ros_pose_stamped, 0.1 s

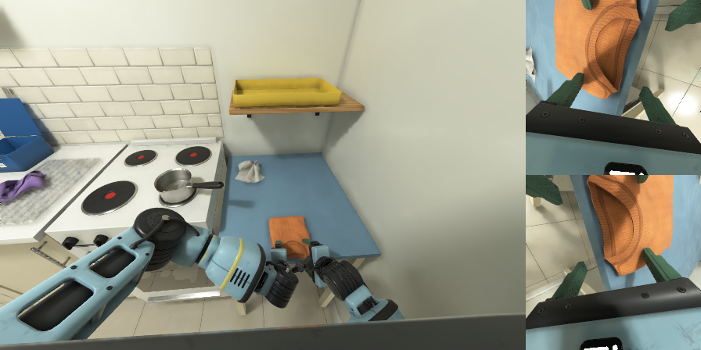R 396 -182 804, 65 16 -74, 75 4 66, 94. L 392 -79 806, 66 -12 -74, -75 -2 -66, 94. Base. Head -3 40. Camera 101 -4 1449, 76 -4 -64, -5 -100 0
right_pose: {position: {x: 0.3958, y: -0.1823, z: 0.8043}, orientation: {x: 0.626, y: 0.692, z: 0.297, w: 0.202}}
right_gripper: {position: 0.0941}
left_pose: {position: {x: 0.3923, y: -0.0793, z: 0.8061}, orientation: {x: -0.653, y: 0.667, z: -0.292, w: 0.209}}
left_gripper: {position: 0.0939}
base: {forward: 0.0000, left: 0.0000, turn_left: 0.000}
head: {pan: -0.048, tilt: 0.700}

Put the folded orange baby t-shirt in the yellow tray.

right_pose: {position: {x: 0.3958, y: -0.1823, z: 0.7945}, orientation: {x: 0.626, y: 0.692, z: 0.297, w: 0.202}}
left_pose: {position: {x: 0.3926, y: -0.0793, z: 0.7963}, orientation: {x: -0.653, y: 0.667, z: -0.292, w: 0.208}}
base: {forward: -0.0001, left: 0.0001, turn_left: 0.000}
